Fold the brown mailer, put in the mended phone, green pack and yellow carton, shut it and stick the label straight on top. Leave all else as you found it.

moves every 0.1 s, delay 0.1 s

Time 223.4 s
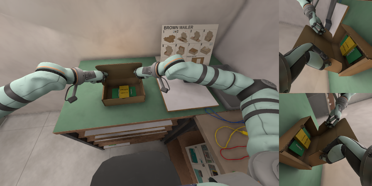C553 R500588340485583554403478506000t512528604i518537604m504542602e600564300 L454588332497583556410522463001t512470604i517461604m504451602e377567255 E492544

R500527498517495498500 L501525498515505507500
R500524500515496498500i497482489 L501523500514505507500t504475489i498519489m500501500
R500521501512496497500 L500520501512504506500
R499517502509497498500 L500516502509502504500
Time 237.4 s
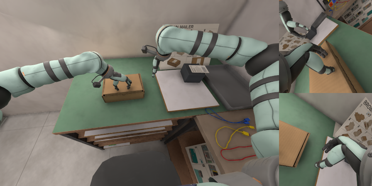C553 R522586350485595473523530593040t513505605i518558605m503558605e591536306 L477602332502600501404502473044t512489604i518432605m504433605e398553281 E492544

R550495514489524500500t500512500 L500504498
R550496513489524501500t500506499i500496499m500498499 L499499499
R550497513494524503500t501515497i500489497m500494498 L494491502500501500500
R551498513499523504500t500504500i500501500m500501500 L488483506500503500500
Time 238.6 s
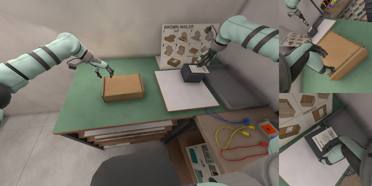C553 R588585370441581501579557524023t512522604i518557605m503557605e612535290 L449595349503600500401503488044t513489604i518432605m504433605e398552282 E492544

R547501510503525506500 L487496507
R544504509503525506500
R535516508503518504500 L499499499
R525529506502510502500
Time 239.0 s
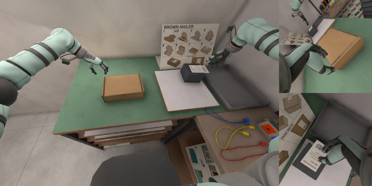C553 R609586377439574527577564498023t512522604i518557605m503557605e613537289 L443594354502600500400502491044t513489604i518432605m504433605e401552283 E492544

R513531503
R503525500
R499513498
R498502498
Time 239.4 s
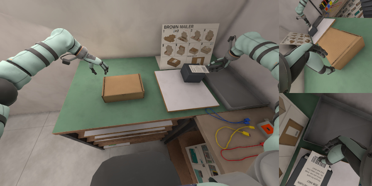C553 R616599379440573533575566492023t512522604i518557605m503557605e611544291 L443594354502600500400502490044t513489604i518432605m504433605e401552283 E492544

hold
hold
hold
hold
hold
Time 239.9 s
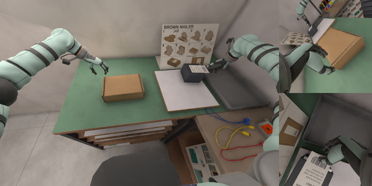C553 R616600379440573534575565492023t512522604i518557605m503557605e611545292 L443594354502600500400502490044t513489604i518432605m504433605e401552283 E492544

R498497498 L499499498
hold
hold
hold
R495499498
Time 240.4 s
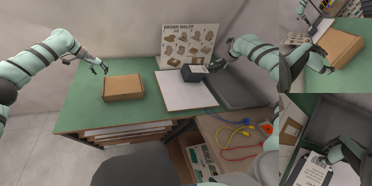C553 R616600379440573534575565492023t512522604i518557605m503557605e612545292 L443594354502600500400502490044t513489604i518432605m504433605e401552283 E492544

R490500498
R487500499
R486499499t500502500i500497500m500498500
R489498498t500504500i500495500m500495500
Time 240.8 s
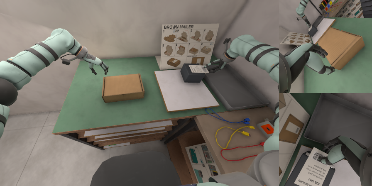C553 R612601379440573534575565492023t512522604i518557605m503557605e612544291 L443594354502600500400502490044t513489604i518432605m504433605e401552283 E492544

R494498498t500504500i500495500
R497497499t500504500i500494500m500495500
Rt500503500i500494500m500495500
R498496498t500503500i500494500m500495500
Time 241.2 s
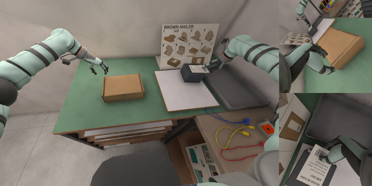C553 R610601379440573534575565492012t513526604i518551606m503552605e612544291 L443594354502600500400502490044t513489604i518432605m504433605e401552283 E492544

R498496498t500503500i500494500m500495500
R499496498t500503500i500494499m500495500
R499496498t500504500i500495499m500495500
R499496499t500499500i500498500m500499500
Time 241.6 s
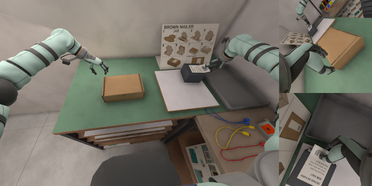C553 R610600379440573534575565492003t513529604i518544605m503545605e612544291 L443594354502600500400502490044t513489604i518432605m504433605e401552283 E492544

R499496499t501509497i499494497m500498498
Rt502520491i498487493m500495496
R499496498t503526487i498484491m501491494
R499494498t503523489i497486493
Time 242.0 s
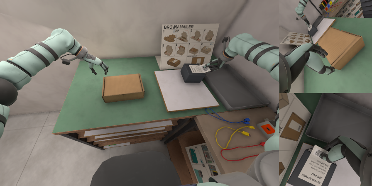C553 R609599379440573533575565492000t513532603i520540604m503546605e612543291 L443594354502600500400502490044t513489604i518432605m504433605e401552283 E492544

R501490499m501488494
R502482499i497484492
R503474498m500485491
R504471497t505520490m500492495
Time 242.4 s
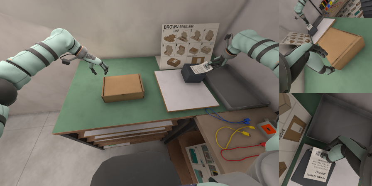C553 R610595379440573534575565492000t511534603i518540605m504543604e612542290 L443594353502600500400502490044t513489604i518432605m504433605e400552283 E492544

R504470498i498484491
R503480499m501493496
hold
hold
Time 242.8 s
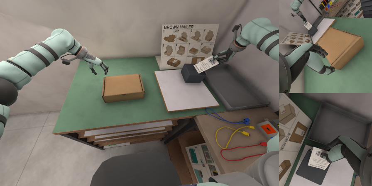C553 R612585379440573533575565492000t512534603i518540604m505543604e612538291 L443594354502600500400502490044t513489604i518432605m504433605e401552283 E492544

hold
R498487497t505519491i498486492
R496477496500499500500t505516493i498488494m499494497
R488478495500489500500t505513495i498490495
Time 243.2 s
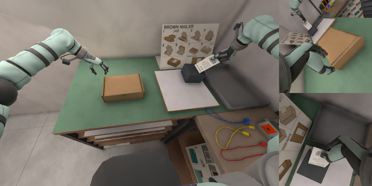C553 R612582379440573533575565492000t512534603i518540604m505543604e612537290 L443594354502600500400502490044t513489604i518432605m504433605e400552283 E492544

R480483495500478501500t504512496i499491496m499495498e494496505
R474491495499470501500t503511496e490499510
R470496494499465501500t503511496i495493497m500496498
R466499493499463502500
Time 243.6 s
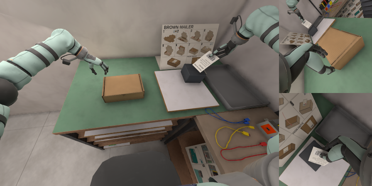C553 R603577377432572509573566519000t513533603i520540605m503543605e610536292 L443595354502600500400502490044t513489604i518432605m504433605e401552284 E492544

R464500493499463502500t503510496m500497498
R462500493499463501500t504509497
R461500492499463501500
R461500492499463501500
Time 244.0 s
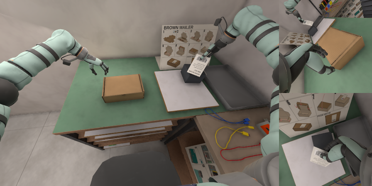C553 R587578372436571469550568553000t512533603i516541605m503543604e605538297 L443595354502600500400502490044t513489604i518432605m504433605e401552284 E492544

R461500491499463501500
R460500491499463501500
R460500491499464500500
R459500491498464500500
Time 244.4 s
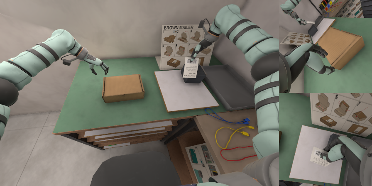C553 R571579368463570439513569571000t512533603i516541605m503543604e596540304 L443595354502600500400502490044t513489604i518432605m504433605e401552283 E492544

R459500490498463500500
R459500489499463500500
R460500489499464499500
R460501488498464499500i500492496m500498499
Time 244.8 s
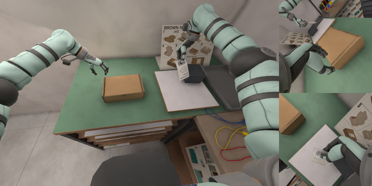C553 R555580364502568427474571565000t512533603i516541605m503543604e583541310 L443595354502600500400502490044t513489604i518432605m504433605e401552283 E492544

R459500487498463500500
R460500487499463499500
R461500487500464499500
R461500486500464499500
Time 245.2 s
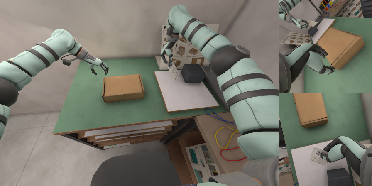C553 R541580360538566436447573544000t512533603i516541604m503543604e569543313 L443595354502600500400502490044t513489604i518432605m504433605e401552283 E492544

R461501485500464499500
R461501485500463498500e469500502
R462500486500463498500e470497500
R463500486500464499500e471498499
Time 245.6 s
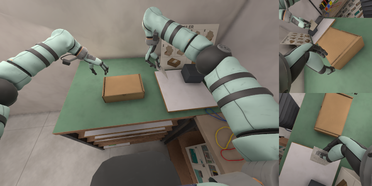C553 R522581354571565472434575504000t512533603i516541604m503543604e557543314 L443595353502600500400502490044t513489604i518432605m504433605e401552283 E492544

R464500485500464499500e473498498
R465500484500464499500e475500497
R465500485501464499500e477502497
R466501486501463500500e479504497
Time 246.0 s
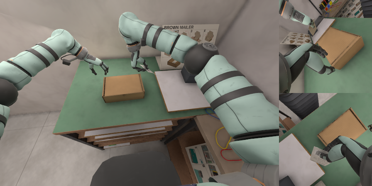C553 R506582349576563514443576469000t512533603i516541604m503543604e547542313 L443595354502600500400502490044t513489604i518432605m504433605e401552283 E492544

R466501486501463500500
R467500486501463500500e481507497
R468501486501464500500e484508497
R468500487502464499500e484513496
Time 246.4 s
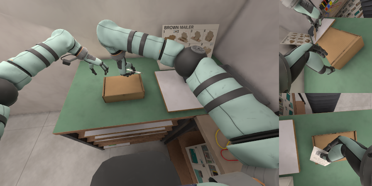C553 R490583345557562554469577444000t512533603i516541604m503543604e539543312 L443595354502600500400502490044t513489604i518432605m504433605e401552283 E492544

R469500487502464499500t503509497m501499500
R475500489501471500500e490511496
R484500493500480500500e494505497
R493499496500489500500m500498499
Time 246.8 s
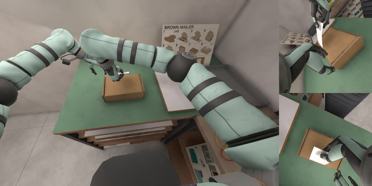C553 R477583341526560575499578438000t512533603i516541604m504544605e534548310 L443595354502600500400502490044t513489604i518432605m504433605e401552283 E492544

R499499498
hold
hold
hold
hold
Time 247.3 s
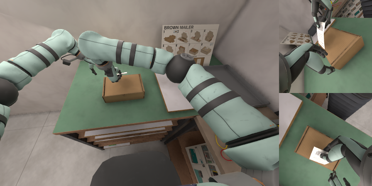C553 R475584340521560577503578438000t512533603i516541604m504544605e533548310 L443595354502600500400502490044t513489604i518432605m504433605e401552284 E492544

hold
R504498499
hold
hold
R501499498
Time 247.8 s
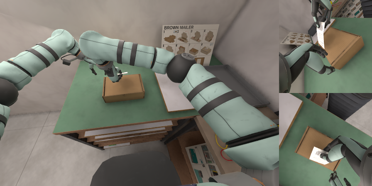C553 R476584340521560577503578438000t512533603i516541604m504544605e534548310 L443595354502600500400502490044t513489604i518432605m504433605e401552284 E492544

hold
R501499499 L502498499
R502501501500501502500 L507499500
R503504502500502504500 L514499501
R504507504499504505500 L521499502
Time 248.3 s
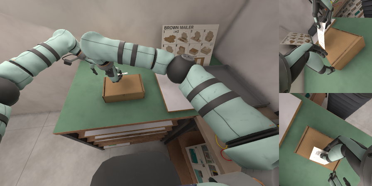C553 R476585341521561577500578438000t512533603i516541604m504544605e534549310 L445595354502600500400502490044t513489604i518432605m504433605e402552284 E492544

R504510505499505505500 L526500503
R503511503500503504500 L528501504
R502510500 L528501504e520499510
R501506498 L527501502
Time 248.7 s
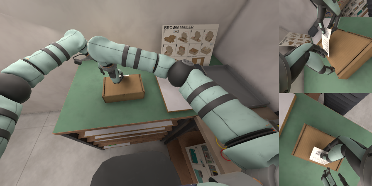C553 R476590343521563575492577437000t512533603i516541604m504544605e536554310 L456596356502600500400502490044t513489604i518432605m504433605e408553287 E492544

R501504497 L527502500
R502505495 L526503498
R502507493 L525505495
R502510492 L521508494
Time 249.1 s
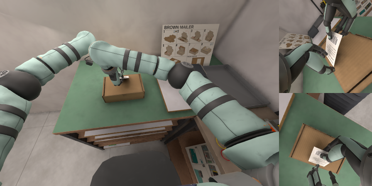C553 R477593341521563575492577437000t512533603i516541604m504544605e537556310 L467597357502600500400502490044t513489604i518432605m504433605e414553290 E492544

R502512492 L516509495
R502512493 L510510496
R502511494 L506510497
R501508495 L503508497
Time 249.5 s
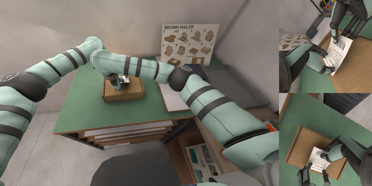C553 R477598339521563575492578437000t512533603i516541604m504544605e538560310 L473602356502600500400502490044t513489604i518432605m504433605e416555291 E492544

R501504497 L501506497
Ri501493497m500497498 L500504498
R501499499t502506498i501495498m500498499 L500505498
Rt501502500i500498500m500499500
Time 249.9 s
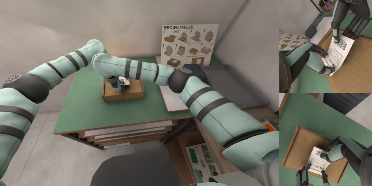C553 R477601338521563575492577437000t512533603i517541605m504543605e538562310 L473604356501600500400502490044t512489604i518432605m504433605e417557291 E492544

Rt500499500i499501500m500501500
Rt500499500i499501500m500502500
Rt500498500i499505501m500502500
Rt501498500i500504500m500503500
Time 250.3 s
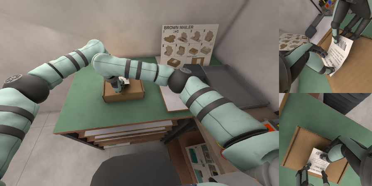C553 R477601338521563575492577437000t511530604i516540605m503545605e538562310 L473604356501600500400501490044t512489604i518432605m504433605e417557291 E492544

Rt501494500i499512500m500508500
Rt501494500i500517499m500508500 Lt501499501
Ri501517497 Lm499499501
Ri502509499
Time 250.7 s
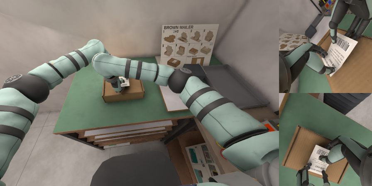C553 R477601338521563575492577437015t512525604i516552605m503553605e538562310 L473604356501600500400501490044t512490604i518432605m504433605e417557291 E492544

Ri502501501
Ri501497502 Lt502499500m500499500
hold
hold
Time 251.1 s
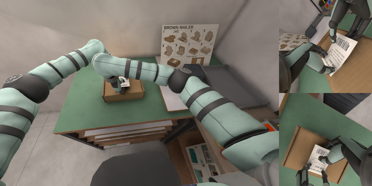C553 R477601338521563575492577437019t513524604i518556605m503554605e538562310 L473604356501600500400501490044t512489605i518432605m503432605e417557291 E492544

Rt500500501i500499500
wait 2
R500499500
hold
R500499500
Lt503500501
hold
R501499499
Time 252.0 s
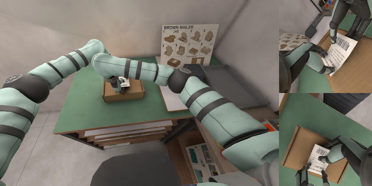C553 R477601338521563575492577437018t513524605i518555605m503554605e538562310 L473604356501600500400501490044t512489605i518432605m503432605e417557291 E492544

R502497493 L500505499
R504495485
R509491479 Lm500501500
R514488476 Lt502499500
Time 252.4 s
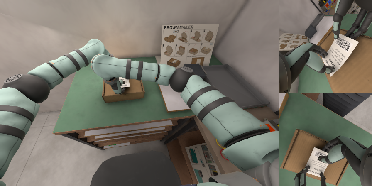C553 R478600334520563575492578437018t513524605i518555605m503554605e539561311 L473604356501600500400501490044t513489605i518432605m503432605e417557291 E492544

R519485478
R523484482e521486505 L500504499
R524483483e521486504 L500499499
R523484484 L500495496
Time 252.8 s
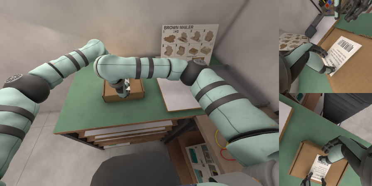C553 R487593325520562575492578438018t513524605i518555605m503554605e547555313 L473604356501600500400501490044t513489605i518432605m503432605e417557291 E492544

R519487487 L502493486
R514490489t500497500i500502500m500503500 L504493476t499500500e481495493
R507493493t500492500i500508500m500509500 L504498475
Rt500487500i500513500m500514500 L503503480
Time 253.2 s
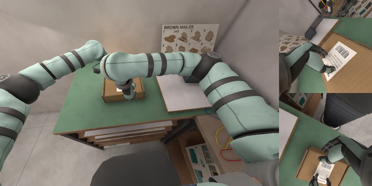C553 R494589320520563575492578437021t513522605i518556605m503556605e555549314 L474603349501600501400501490043t514488605i518432605m503433605e411556289 E492544

Rt500484500i500517500m500515501 L501508489
Rt500484500i500515500m500515500 L501508497
L501505499t499501500
L500504499
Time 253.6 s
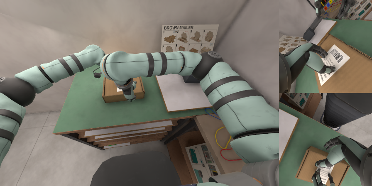C553 R494589320521563575492577437058t512504605i518575606m503574606e555548315 L475605346502600501401502490044t513489605i518432605m503433605e408557288 E492544

L500500500t499500500
L500495498
L502493487
L504493477
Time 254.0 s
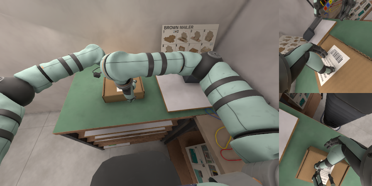C553 R494589320521563575492577437064t512501605i518577606m503577605e555548314 L475604344501600500400501490044t512489605i518432605m503433605e408556287 E492544

L504497476
L503502480
L502507489
L501509497
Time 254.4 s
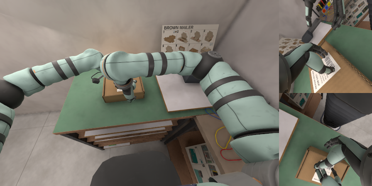C553 R494589320521563575492577437064t512501605i518577606m503577605e555548315 L477604336502600501400502490044t512489605i518432605m503433605e402555284 E492544

L501505500
L500505500t500499500
hold
Lm500499500
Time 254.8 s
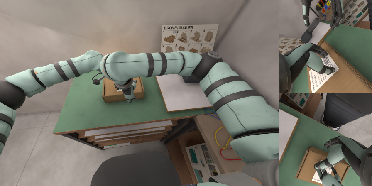C553 R494589320521563575492577437064t512501605i518577606m503577605e555548315 L477605336501600500400501490045t512490604i518432605m503433605e402556285 E492544

Lt501498500
hold
L500503500
L500497499t500498500
L498488499t500502500i500496500m500495500
L489475497t500509500i500491500m500490500
L479469494t500510500i500491500
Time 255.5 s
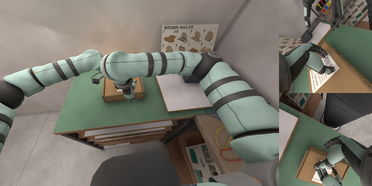C553 R494589320521563575492577437064t512501605i518577606m503577605e555548314 L476603336501600500400501490045t513489604i518432605m503431605e402555284 E492544

L470473491e479483487
L464478491
L461480491
L463482492
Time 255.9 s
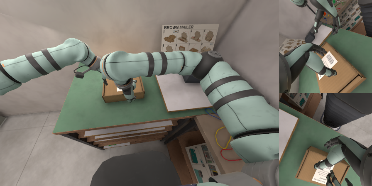C553 R494588320521563575492577437064t512501605i518577606m503577605e555548314 L464592333502600501401502490063t513499604i518423605m503423605e392548278 E492544

L471486493
L480490495
L490494497
hold
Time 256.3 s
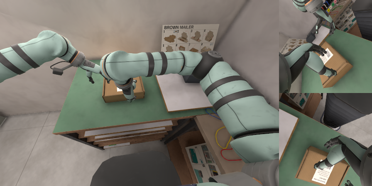C553 R495588320521563575492577437064t512501605i518577606m503577605e555548314 L451586330502600501400502490064t513499604i518423605m503422605e385545270 E492544

hold
hold
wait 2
L502499499
hold
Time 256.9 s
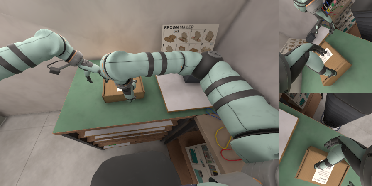C553 R494589320521563575492577437064t512501605i518577606m503577605e555548314 L450586329502600500400502490064t513499604i518423605m503422605e385545270 E492544

L502498499
hold
hold
hold
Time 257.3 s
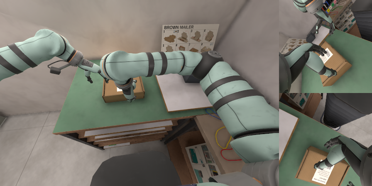C553 R494589320521563575492577437064t512501605i518577606m503577605e555548314 L450586329502600500400502490064t513499604i518423605m503422605e385545270 E492544

hold
hold
hold
hold
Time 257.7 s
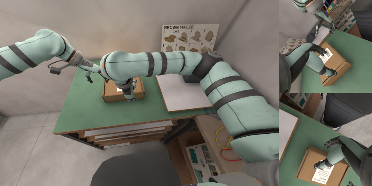C553 R494589320521563575492577437064t512501605i518577606m503577605e555548314 L450586329502600500400502490064t513499604i518423605m503422605e385545270 E492544

done
